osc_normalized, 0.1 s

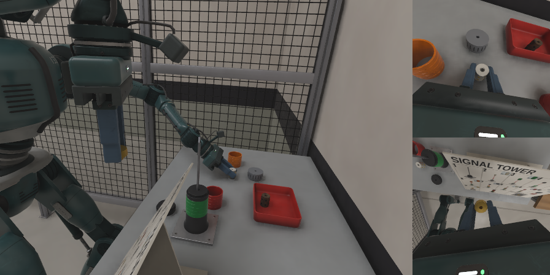R 484 -245 1084, 0 1 -100, 37 -93 -1, 27. L 633 264 783, 81 -1 -58, -1 -100 0, 24. Base. Camera 657 -506 1217, -16 92 -36, 98 19 5

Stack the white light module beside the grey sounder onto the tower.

[0.000, 0.000, 0.000, 0.000, 0.000, 0.000, 1.00, 0.000, 0.000, 0.034, 0.000, 0.000, 0.000, 0.77, 0.000, 0.000, 0.000]
